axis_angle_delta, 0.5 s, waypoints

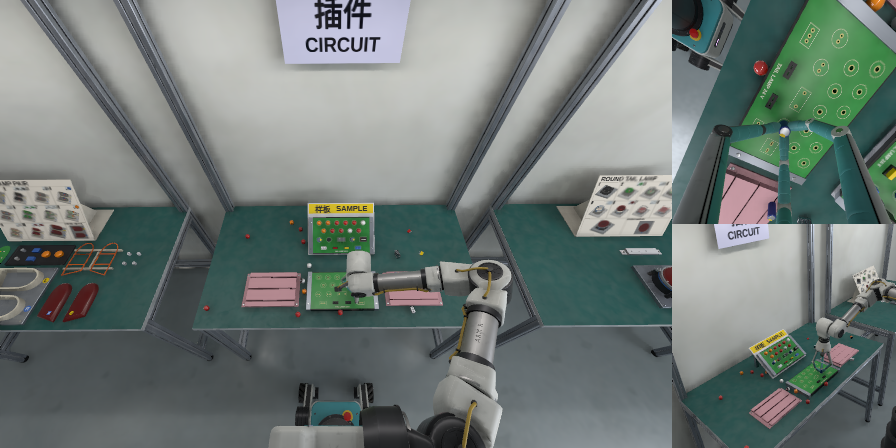R 506 -78 802, 8 -1 -100, 100 3 8, 11, tips 0 -12 198, 11 6 199, -9 5 199. Base. Camera 74 -6 1882, 58 0 -81, 0 -100 0

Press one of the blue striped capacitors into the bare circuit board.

position: 0.0 -0.1 -1.1; rotation: -0.58 0.71 -0.40 0.1; gripper: 4.5; thumb: 0.0 3.1 -1.4; index: -4.0 -2.3 -2.3; middle: 3.9 -2.2 -2.4
